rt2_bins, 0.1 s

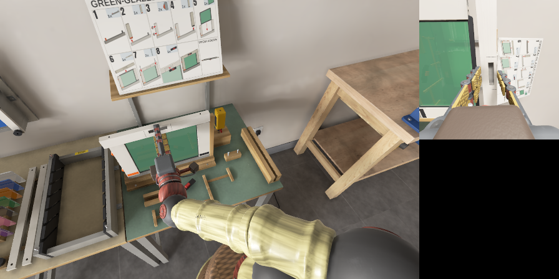R 528 185 325, 100 -1 -1, 1 3 100, 40. Base. Head -19 52. Camera 43 167 868, 59 -20 -78, -32 -95 0

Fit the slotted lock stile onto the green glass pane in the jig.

0 133 127 125 128 128 128 195 128 128 128 128 128
